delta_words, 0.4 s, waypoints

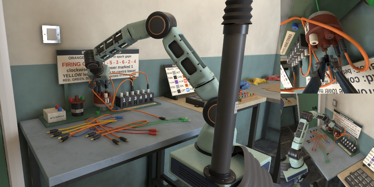R -191 236 1195, 7 56 83, -100 0 9, 13. Base. Camera 387, 0 23 97, 100 -2 0

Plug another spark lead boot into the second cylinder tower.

R right 1 down 4 away 1 tipaway 0 close 13 B500500500
